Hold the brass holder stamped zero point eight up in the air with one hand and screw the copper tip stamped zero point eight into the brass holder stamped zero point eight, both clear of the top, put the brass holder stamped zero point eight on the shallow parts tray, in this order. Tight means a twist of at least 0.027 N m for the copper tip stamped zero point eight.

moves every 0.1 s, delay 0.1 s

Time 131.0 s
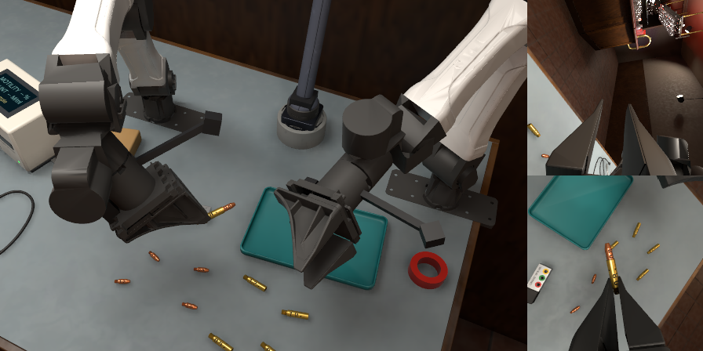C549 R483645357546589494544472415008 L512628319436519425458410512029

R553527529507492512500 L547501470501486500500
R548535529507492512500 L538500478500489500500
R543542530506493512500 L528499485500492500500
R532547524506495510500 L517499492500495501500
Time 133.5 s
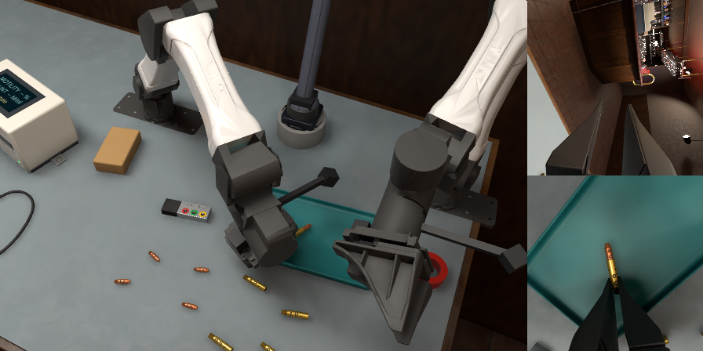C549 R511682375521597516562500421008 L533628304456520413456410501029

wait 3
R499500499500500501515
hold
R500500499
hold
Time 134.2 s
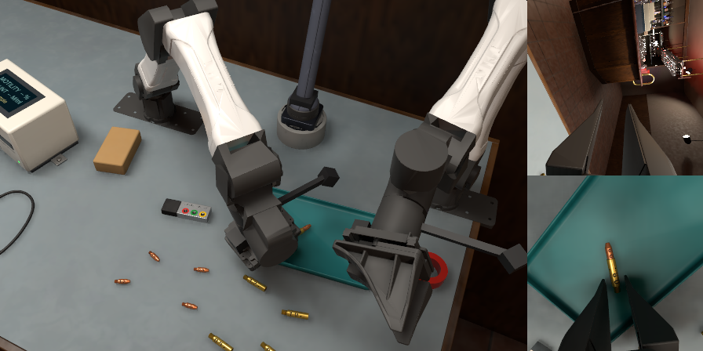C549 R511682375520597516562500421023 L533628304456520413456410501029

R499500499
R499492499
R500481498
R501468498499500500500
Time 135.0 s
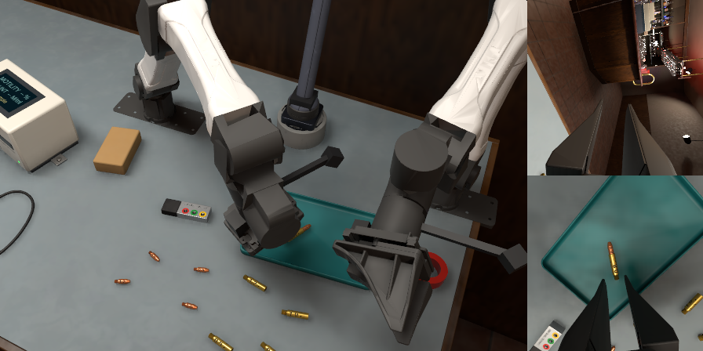C549 R511668374521597515562499421023 L533628304456520413456410501029

R500478502
R501487502499500499500
hold
hold
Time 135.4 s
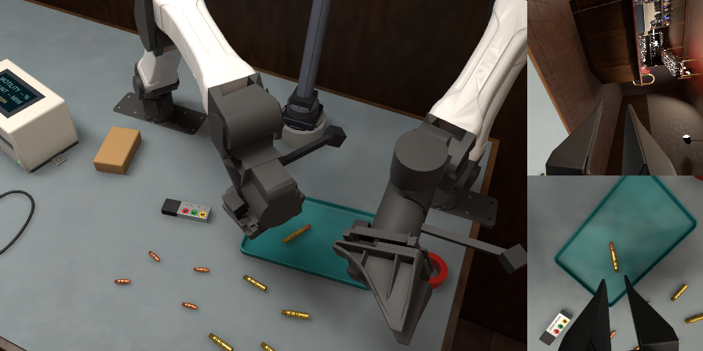C549 R511660374522597514561497421023 L533628304456520413456410501029

hold
R501496501
hold
hold
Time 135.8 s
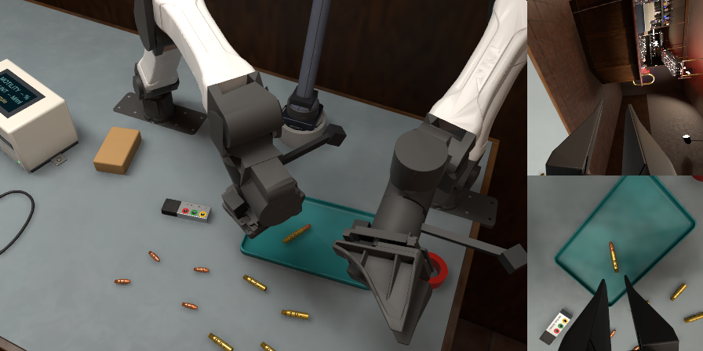C549 R512660374522597513562497421023 L533628304456520413456410501029

hold
hold
hold
hold
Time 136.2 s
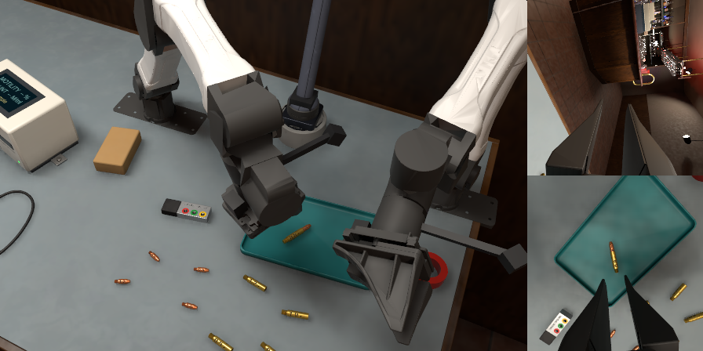C549 R511660374522597513562497421023 L533628304456520413456410501029

done
